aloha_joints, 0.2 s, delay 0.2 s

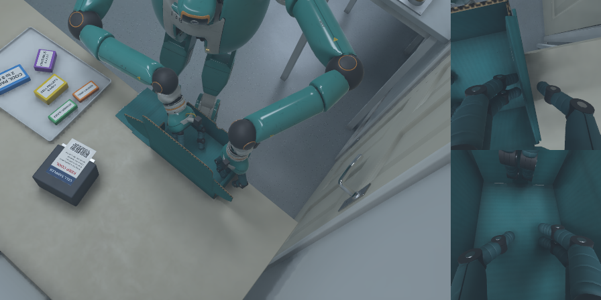R joints 68 19 -60 91 47 -59 95, 483 163 873, 32 58 -75, 93 -32 15, 35, tips 0 -26 145, 12 26 147, -12 27 146. L joints 87 65 -83 89 89 -76 -78, 525 285 891, 5 6 -100, 53 84 8, 25, tips 0 26 145, 12 -18 147, -12 -14 145. Torso joints 473. Base. Camera 992 248 1963, -45 0 -89, -34 93 17
[1.523, 1.127, -1.444, 1.562, 1.553, -1.329, -1.362, 0.20, 0.000, 0.026, 0.145, 0.012, -0.018, 0.147, -0.012, -0.014, 0.145, 1.195, 0.332, -1.044, 1.586, 0.828, -1.023, 1.663, 0.28, 0.000, -0.026, 0.145, 0.012, 0.026, 0.147, -0.012, 0.027, 0.146, 0.473, 0.000, 0.000, 0.000]

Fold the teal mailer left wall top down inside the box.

[1.578, 1.143, -1.515, 1.782, 1.245, -1.344, -1.297, 0.52, 0.000, 0.040, 0.145, 0.012, -0.050, 0.143, -0.012, -0.037, 0.147, 1.193, 0.324, -1.058, 1.570, 0.802, -1.025, 1.667, 0.34, 0.000, -0.034, 0.147, 0.012, 0.027, 0.147, -0.012, 0.026, 0.147, 0.472, 0.000, 0.000, 0.000]
